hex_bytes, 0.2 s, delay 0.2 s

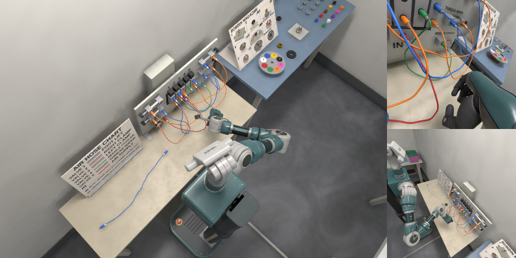R 162 1590 732, -15 99 6, 30 -1 95, 10, tips 17 29 106, 18 65 108, 6 43 74, -10 40 66, -21 39 60. Base. Camera 1702, 4 92 39, 100 -4 0

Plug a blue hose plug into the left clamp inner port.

90358687F72967F5CAE4A800800800800800800800800800800800800800800800800800800
